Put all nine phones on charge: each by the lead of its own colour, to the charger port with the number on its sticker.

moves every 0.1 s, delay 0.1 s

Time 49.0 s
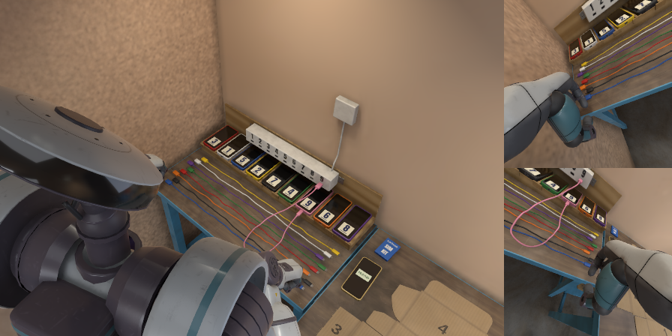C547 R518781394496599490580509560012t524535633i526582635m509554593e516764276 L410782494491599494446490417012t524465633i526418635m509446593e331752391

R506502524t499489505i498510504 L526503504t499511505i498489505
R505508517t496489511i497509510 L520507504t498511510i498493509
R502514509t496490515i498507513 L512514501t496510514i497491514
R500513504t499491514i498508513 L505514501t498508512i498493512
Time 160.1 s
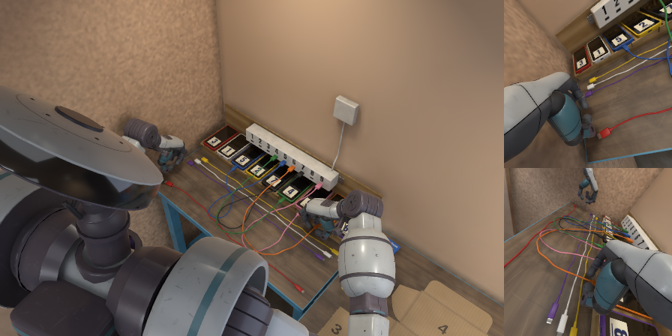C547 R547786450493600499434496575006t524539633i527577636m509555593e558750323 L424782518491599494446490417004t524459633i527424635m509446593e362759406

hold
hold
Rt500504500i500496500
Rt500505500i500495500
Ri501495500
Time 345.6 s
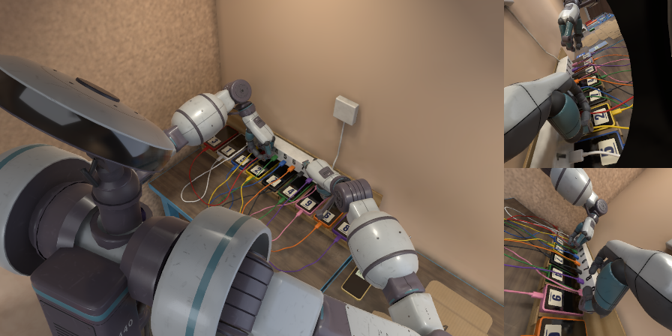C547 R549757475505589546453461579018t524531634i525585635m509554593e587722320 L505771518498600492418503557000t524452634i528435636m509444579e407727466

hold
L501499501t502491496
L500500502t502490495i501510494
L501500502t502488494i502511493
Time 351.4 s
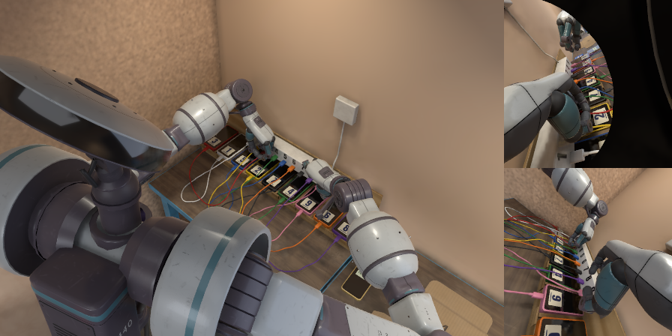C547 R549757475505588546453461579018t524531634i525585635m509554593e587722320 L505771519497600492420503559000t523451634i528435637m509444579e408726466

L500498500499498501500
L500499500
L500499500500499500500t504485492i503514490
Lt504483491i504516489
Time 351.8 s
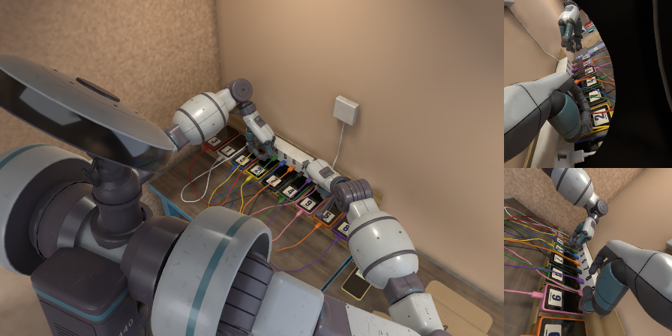C547 R549757475505589546453461579018t524531634i525585635m509554593e587722320 L505771518497600491418503558000t522451634i528435637m509444579e408727466

L500500500t504487493i503512492m500500499
Lt503491495i502509494
Lt503492496i502508495
hold
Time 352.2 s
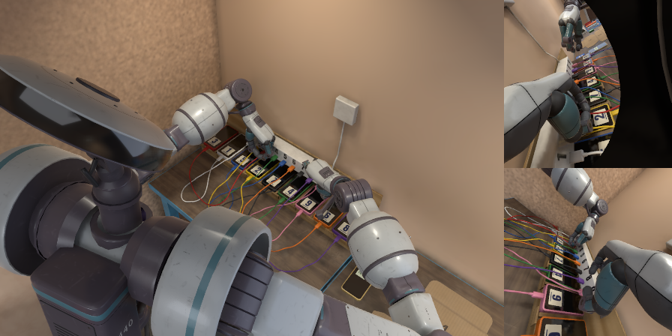C547 R549757475505589546453461579018t524531634i525585635m509554593e587722320 L505771518497600491418503558000t523451634i528435637m509444578e407727466

hold
hold
L500500499
L501500498
L502500499
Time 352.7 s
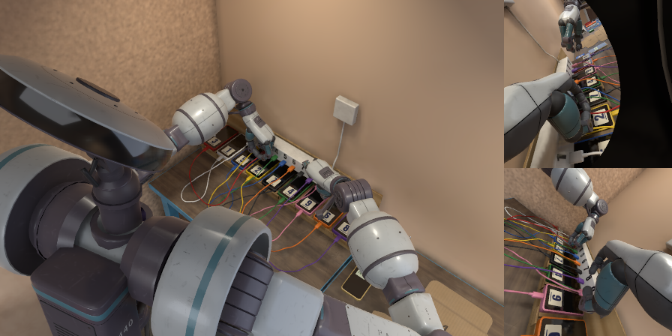C547 R549757475505589546453461579018t524531634i525585635m509554593e587722320 L505771518497600491418503558000t523451634i528435637m509444578e407727466

hold
L502500501
hold
L501501501
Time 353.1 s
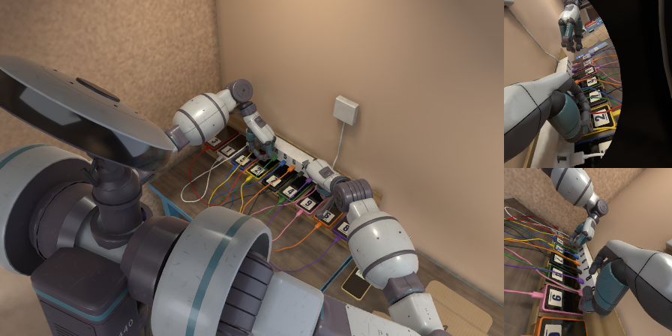C547 R549757475505589546453461579018t524531634i525585635m509554593e587722321 L505771518497600491418503558000t523451634i528435637m509444578e408727466

Lt502490495i501510494m500500501
L501501501t502491495i501509494
Lt503489494i502510493
L501499501t503488493i502512492
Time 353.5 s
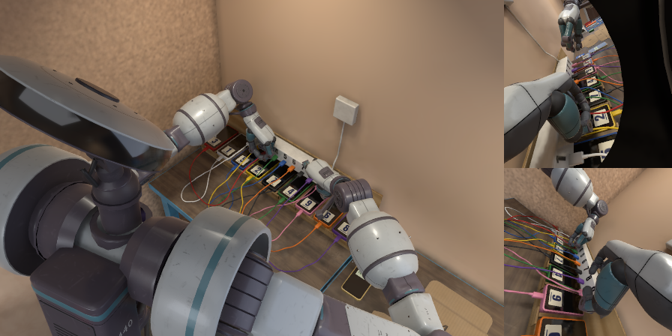C547 R549757475505588546453461579018t524531634i525585635m509554593e587722320 L505771518497600491418503558000t522451634i528435637m509444579e408727466

L501498501t504486493i503513491
L501498501t502487493i500512492
Lt500492496i497508495m500500499
L502498503i501507495m500500501
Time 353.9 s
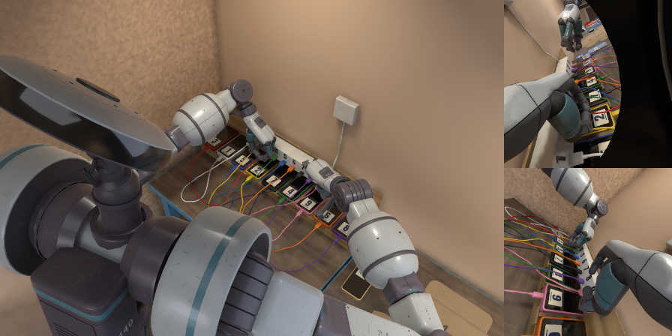C547 R549757475505589546453461579018t524531634i525585635m509554593e587722321 L505771518497600491418503558000t522451634i527435637m509444579e408727466

L503500503i502508495
Li502508494m500501503
Lt503491495i502509494
Lt502490495m500501502
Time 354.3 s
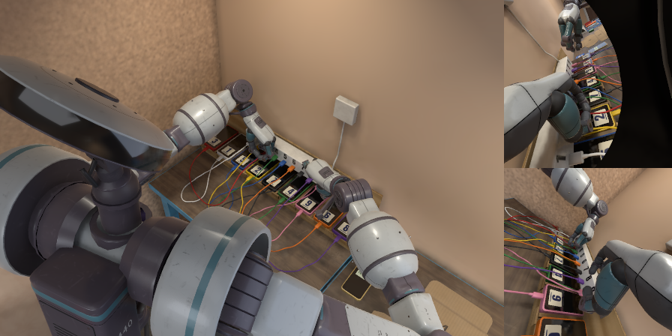C547 R549757475505588546453461579018t524531634i525585635m509554593e587722321 L505771518497600491418503558000t523451634i528435637m509445581e408727466

Li502510493m500500502
Lt503489494
Lt502489494i500511493
Lt501488494i498511493m500500499
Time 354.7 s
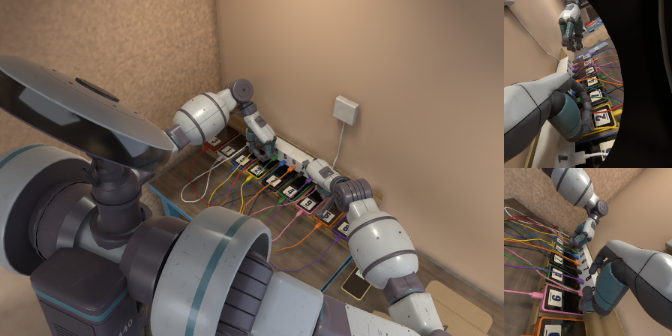C547 R549757475505588546453461579018t524531634i525585635m509554593e587722320 L506771518497600491418503558000t525451634i533436637m509445583e408727466

Lt501488493i498511492
Lt502487493i501513491
hold
Lt503486492i502514490m500500499
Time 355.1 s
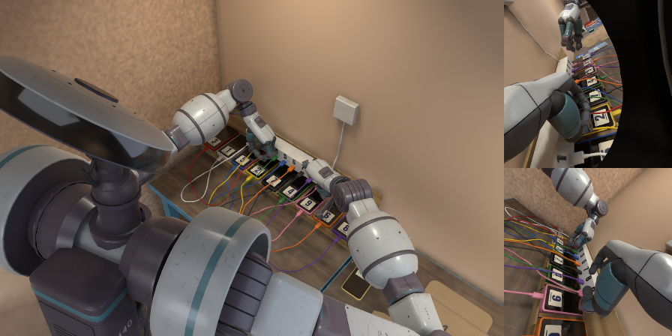C547 R549757475505588546453461579018t524531634i525585635m509554593e587722320 L505771518497600491418503558000t523451634i528435637m509445582e408727466

hold
Lt504485491i503515489
hold
L502498502498500498500t504484491i503516489m500499499
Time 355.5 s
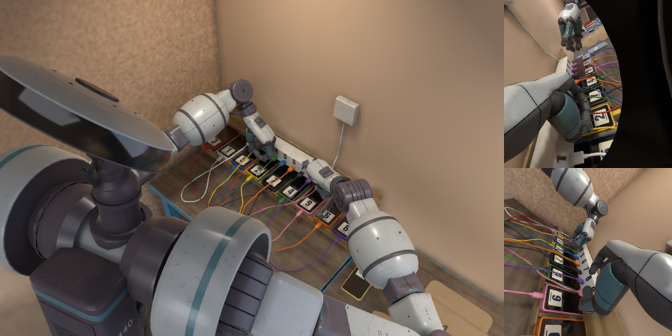C547 R549757475505588546453461579018t524531634i525585635m509554593e587722320 L505771518497600491418503558000t523451634i528435637m509445581e408727466

L502498503497499496500
L501499503496499495500
L501499503497499495500
L501500503t504483490m500500499
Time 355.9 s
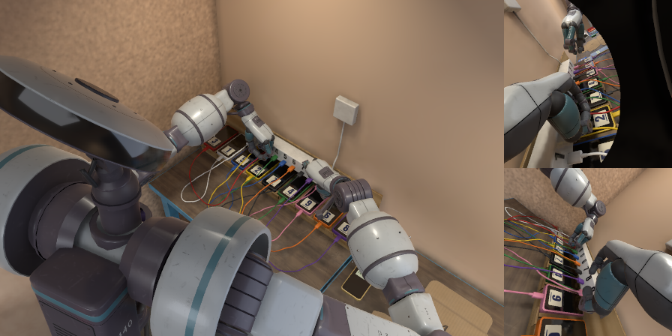C547 R549757475505588546453461579018t524531634i525585635m509554593e587722320 L505771518502599487418509557000t522451634i528435637m509444580e408728466

L501500504
hold
L501499504
L501500504
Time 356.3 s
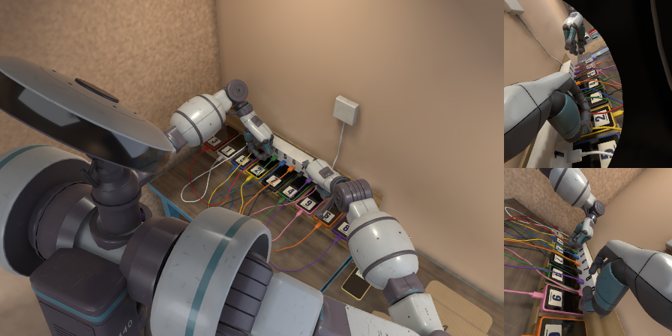C547 R549757475505588546453461579018t524531634i525585635m509554593e587722320 L505771518504599486418511557000t522451634i528435637m509444579e407728465

L501500505
hold
L502499504
hold
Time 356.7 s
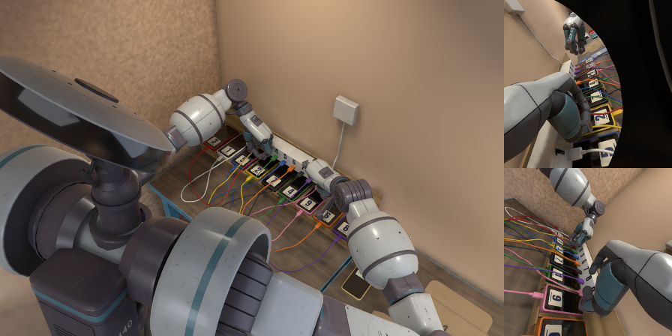C547 R549757475505588546453461579018t524531634i525585635m509554593e587722320 L505771519504599487418511557000t522451634i528435637m509444579e407728466

L503500503
hold
L504500503500501499500
hold
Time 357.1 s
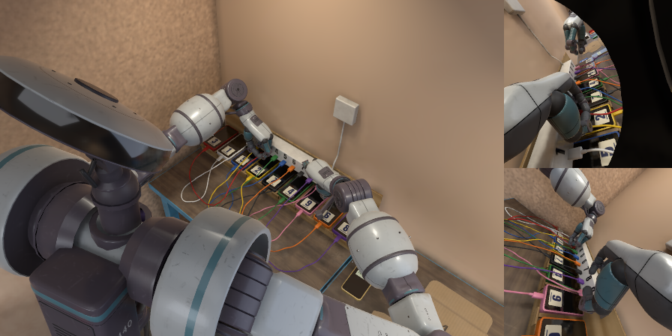C547 R549757475505588546453461579018t524531634i525585635m509554593e587722321 L504771519504599487418511557000t522451634i528435637m509444579e407728466

hold
hold
hold
hold
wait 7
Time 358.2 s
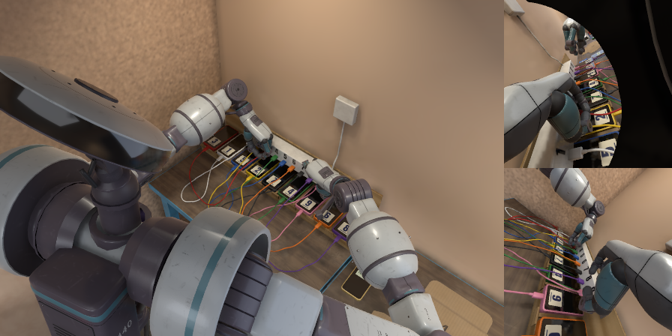C547 R549757475505588546453461579018t524531634i525585635m509554593e587722320 L505771519504599487419511557000t522451634i528435637m509444579e407728466

hold
hold
hold
L500500498
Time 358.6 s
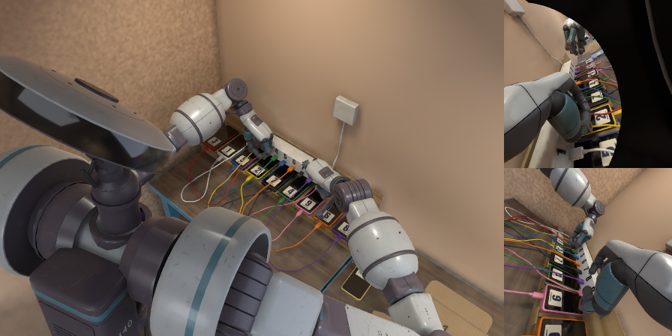C547 R549757475505588546453461579018t524531634i525585635m509554593e587722320 L505771519504599487419511557000t522451634i528435637m509444579e408727466

L496498494
L490489489
L486480486499498499500t504484491i503514490m500500499
L484480487498492497500t504486492i503513491
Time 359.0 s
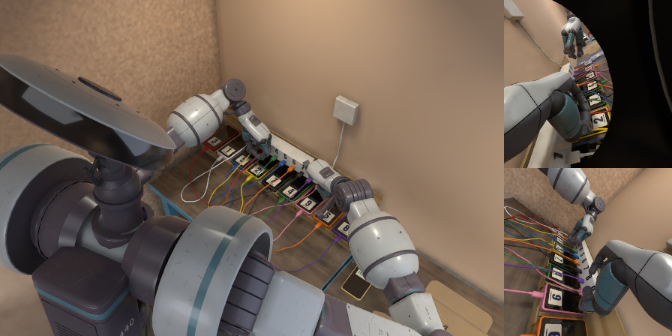C547 R549757475505589546453461579018t524531634i525585635m509554593e587722320 L503768516505599487419511557000t522451634i528435637m509444579e404729465

L484487488497486495500t504485491i503515490
L486493491497482494500t504483490i503516489
L488496492496481493500
L489498493496482493500
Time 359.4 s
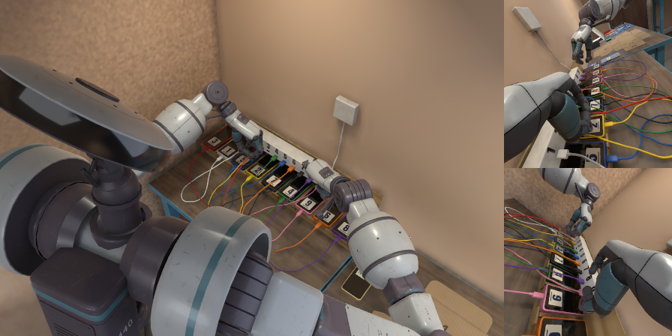C547 R549757475505589546453461579018t524531634i525585635m509554593e587722320 L497762512515598486410519538000t523451634i528435637m509444578e391737458

L489500493497482493500
L490500493497482493500
L490501492497482492500
L490500493497482492500
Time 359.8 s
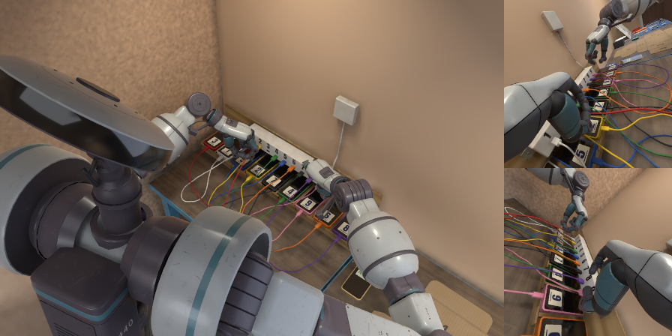C547 R549757475505589546453461579018t524531634i525585635m509554593e587722320 L493762509528595486405530512000t523451634i528435637m509444578e380747447

L490501493497481493500
L490501493497481493500
L489501492497482494500
L489501492498482494500
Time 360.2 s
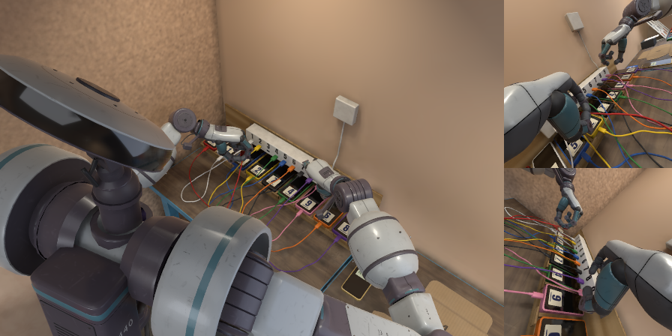C547 R549757475505589546453461579018t524531634i525585635m509554593e587722320 L489762506541591491409539484000t523451634i528435637m509444578e372755433

L489501492498482494500
L489503492497482494500
L488502492497482494500
L486503492498481495500e501517452
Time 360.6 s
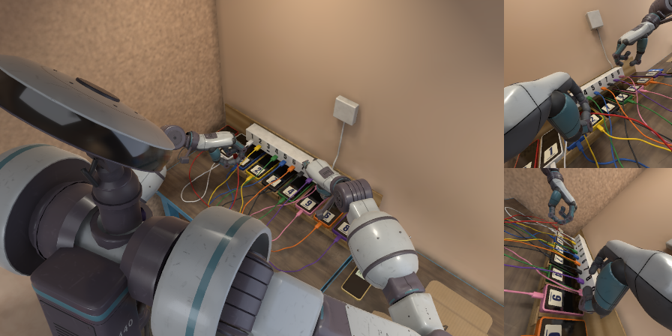C547 R549757475505589546453461579018t524531634i525585635m509554593e587722320 L484762503550587499421545459000t523451634i528435637m509444578e367762416

L483504492498481495500e506516450
L481505492497481496500
L477507492496481498500
L471510494496484502500
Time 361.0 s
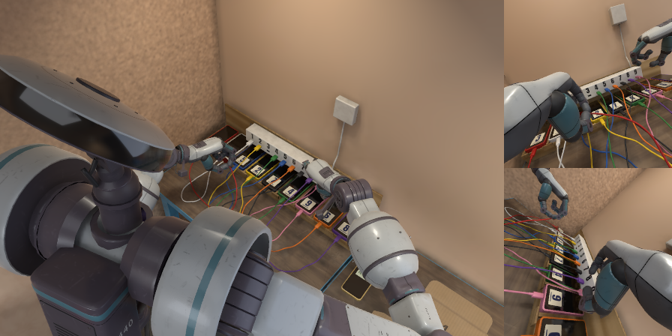C547 R549757475505588546453461579018t524531634i525585635m509554593e587722320 L476763501554583510438548437000t523451634i528435637m509444578e368769396

L465513496496487506500
L461515499496491509500e492500481
L460518500496495510500e485497491
L459518501496497511500e480495498
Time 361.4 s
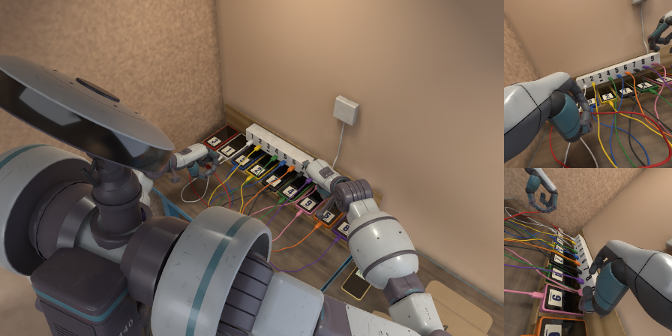C547 R549757475505588546453461579018t524531634i525585635m509554593e587722320 L461769499545588514447539425000t523451634i528435637m509444578e367771383

L459518501495497512500t504485491i503514490
L460517501495497512500t503487492i502512491
L459517502496497512500t504485491i503514490
L460517501496497512500t504484490i503515489
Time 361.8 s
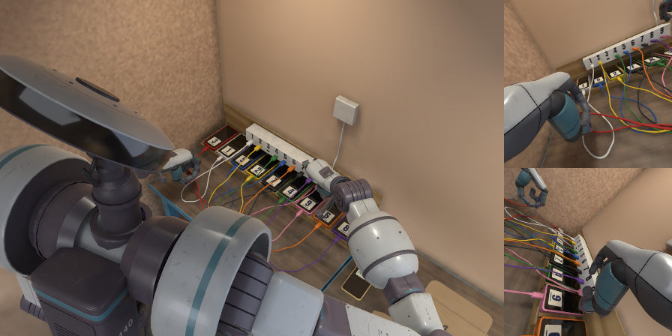C547 R549757475505588546453461579018t524531634i525585635m509554593e587722320 L442777499529595509445525420000t522451634i528435637m509444578e358768382

L461517501495497512500t504483490i503516489
L465515501496497510500
L471512502497497508500e490496500
L484507501498499505500t504485491i503514490
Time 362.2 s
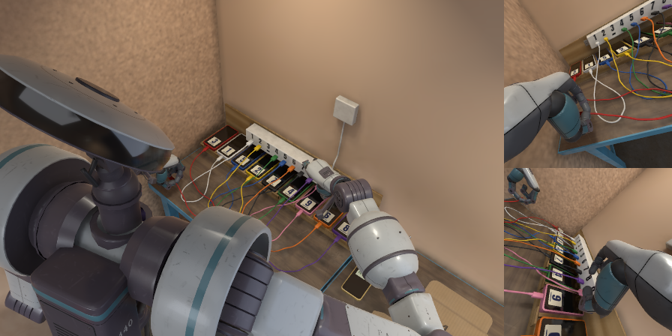C547 R549757475505589546453461579018t524531634i525585635m509554593e587722320 L426784500514599505446512417000t523451634i528435637m509444578e349765382

L495502500t503487493i502513492
L500500500500500501500i502512492
Lt503491495i502508494
hold
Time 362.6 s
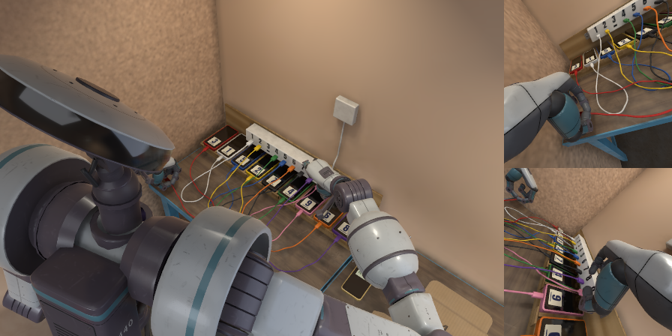C547 R549757475505589546453461579018t524531634i525585635m509554593e587722320 L423786500511599503446509416000t524451634i530435637m509444578e348765382

hold
hold
hold
hold
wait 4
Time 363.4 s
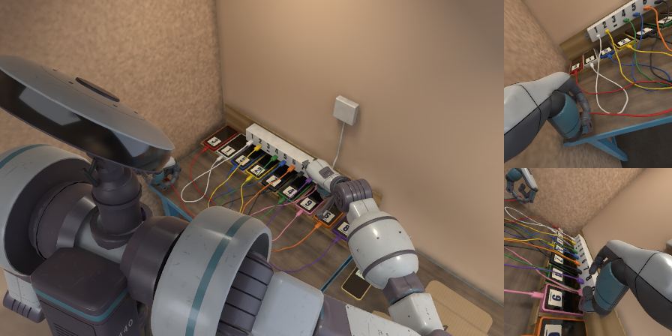C547 R549757475505589546453461579018t524531634i525585635m509554593e587722320 L423785500511599503446509416000t523450634i528435636m509444578e348765382

hold
hold
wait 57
L500506500
L500513500
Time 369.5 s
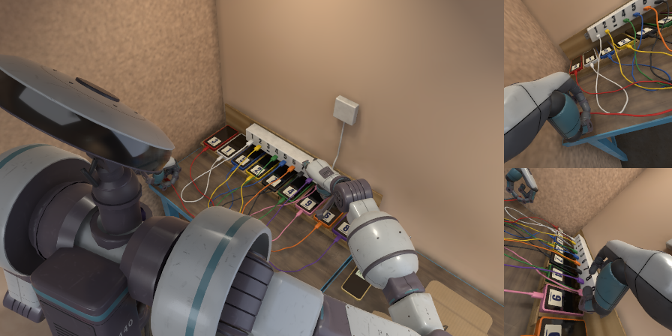C547 R549757475505589546453461579018t524531634i525585635m509554593e587722320 L423786500511599504446509416000t523450634i528435636m509444578e348765382

L500517500
L500516500
L500516499
L501514499
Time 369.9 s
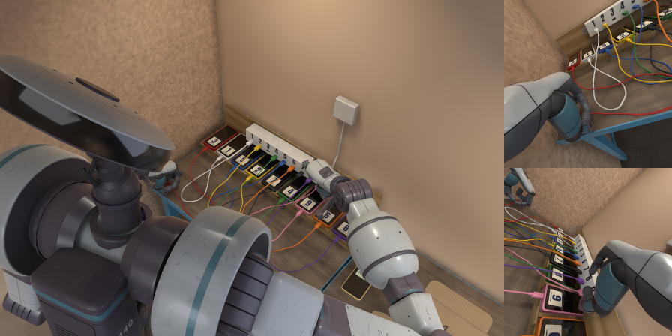C547 R549757475505589546453461579018t524531634i525585635m509554593e587722320 L423792500511599503446509416000t523450634i528435636m509444578e348765381

L500509500
hold
Li501510494
Lt503489494i502511493
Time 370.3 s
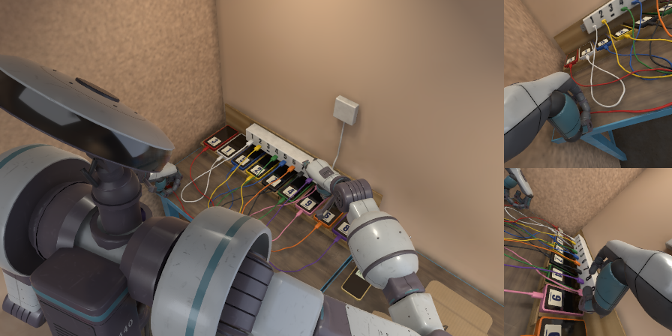C547 R549757475505588546453461579018t524531634i525585635m509554593e587722320 L423795500511599503446509416000t523450634i528435636m509444578e349765380

Lt504488493i503512492
Lt503487493i502513492
L500501500t501493495i499508494m500501504
L500501500t502504499i500495498m500502509
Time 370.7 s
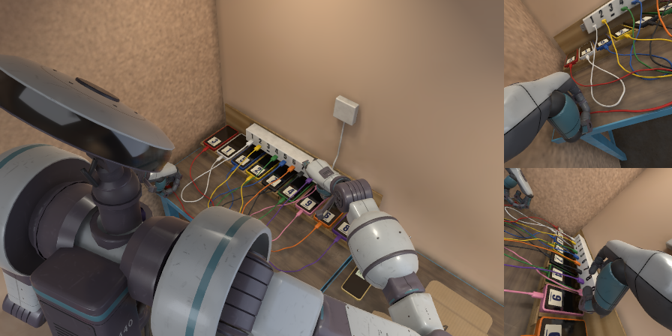C547 R549757475505589546453461579018t524531634i525585635m509554593e587722320 L423795500511599503446509416000t522451634i528435636m509444578e349765380

Lt502512501i499487499m499500510
Lt502513502i498486500m499500508
Lt500509500m500500507
Lm500500503
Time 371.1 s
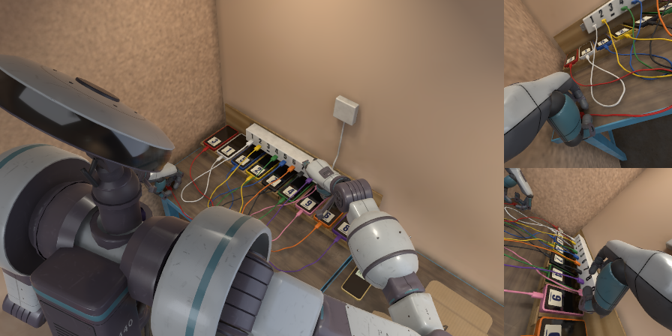C547 R549757475505589546453461579018t524531634i525585635m509554593e587722320 L423795500511599503446509416007t524461634i526422635m508446590e349765379

L500496500m500500502
L500491500500501500500
L497488498500504501500t500499500i500501500
L493490496500508503500
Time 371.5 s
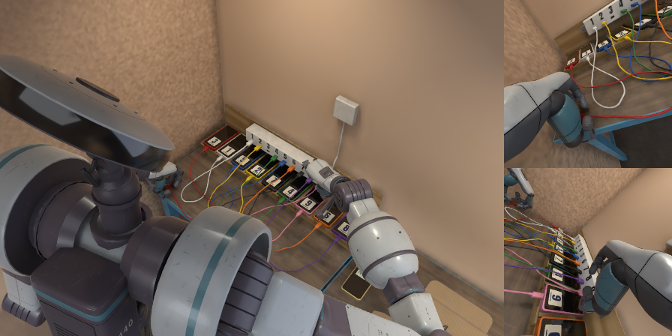C547 R549757475505588546453461579018t524531634i525585635m509554593e587722320 L423793500511599503445509417010t524464633i526420635m508446593e348765380

L490491494501512504500
L489491494501513504500
L490492495501512503500
L492495496500509502500e484491507
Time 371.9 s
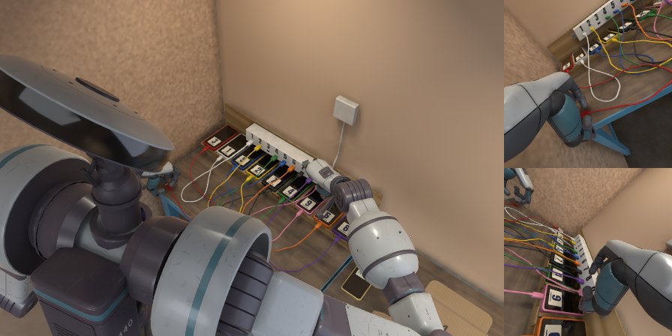C547 R549757475505588546453461579018t524531634i525585635m509554593e587722320 L419789497506600504431507428008t524463633i526421635m508446593e338760384

L496498498499505501500
L499499499
hold
L500500500500500500500
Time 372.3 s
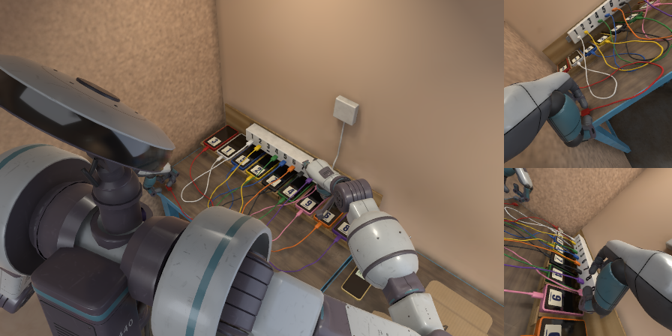C547 R549757475505588546453461579018t524531634i525585635m509554593e587722320 L417788496505600503427506432008t524462633i526421635m508446593e334757386

hold
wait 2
L505507505500499500500
L510513509500497500500
L512515509500497500500
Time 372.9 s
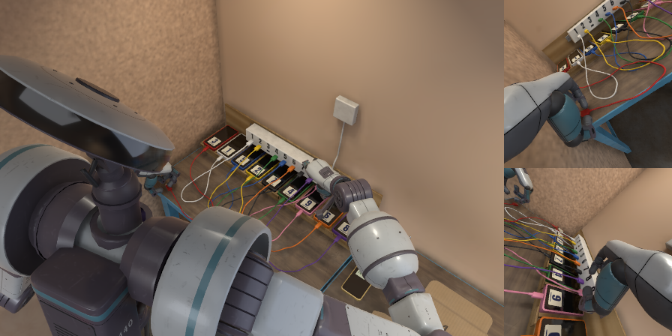C547 R549757475505588546453461579018t524531634i525585635m509554593e587722321 L418790498504600503427505431008t524462633i526421635m508446593e335758387

L510514507500498500500
L506512504
L502510502
L500506500
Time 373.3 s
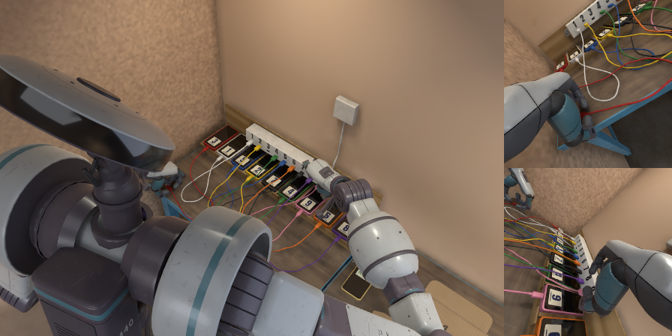C547 R549757475505589546453461579018t524531634i525585635m509554593e587722321 L422796500504600503429505429008t524462633i526421635m508446593e340760388

hold
Lt500501501
hold
Li500499500
hold
Li500499501
hold
Lt500500501i500501500
L500503499t500496501i500504501
hold
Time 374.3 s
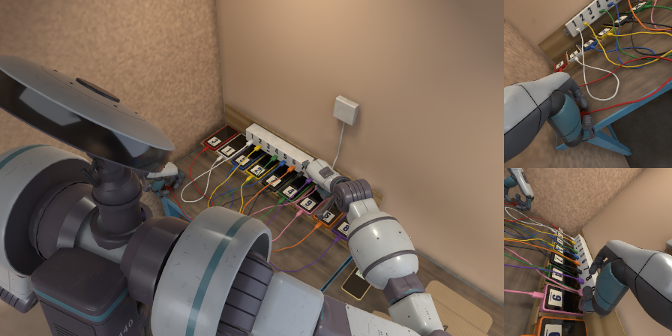C547 R549757475505589546453461579018t524531634i525585635m509554593e587722320 L422796500504600503429505429008t524462633i526421635m508446593e340760388

Li500505500
Lt500497500i500505500
Li500505500
Li500504500
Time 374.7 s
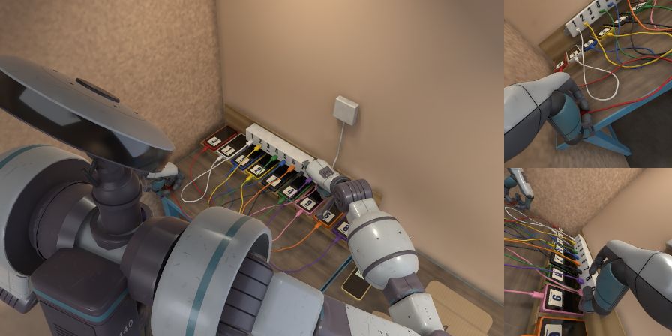C547 R549757475505589546453461579018t524531634i525585635m509554593e587722320 L422796500505600503429505429001t524458633i527426635m508446593e340760388

Lt500497501i500504501
Li500504501
Lt500496501i500504501
Lt500496500i500503500
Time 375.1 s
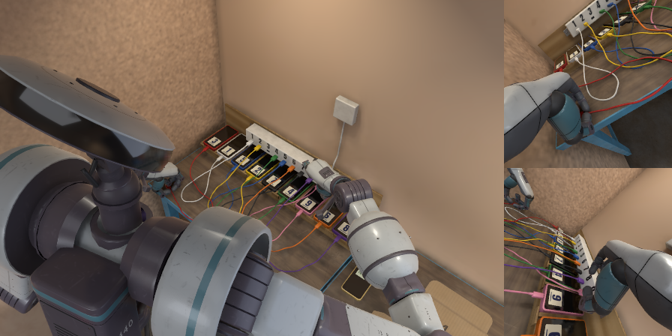C547 R549757475505588546453461579018t524531634i525585635m509554593e587722320 L422796500505600503429506429000t524455633i527432635m508446593e340760388

L500499499t501501500i500500501
L500494499t501497498i501504498m500500499
L499484499i501504498m500500497
L498474498e497498503
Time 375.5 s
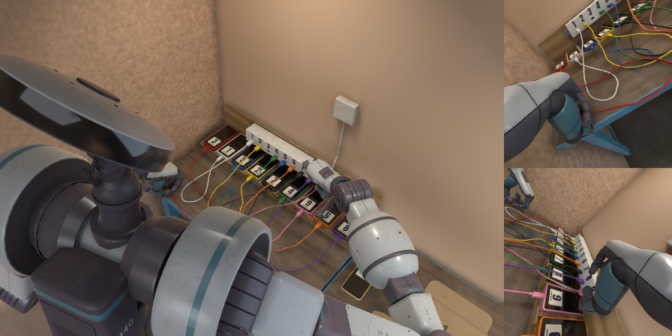C547 R549757475505589546453461579018t524531634i525585635m509554593e587722320 L422795500504600503429505429000t524453633i528434636m508446593e340760388

L496465496m500500496
L495460495
L495464495m500500497
L496475496
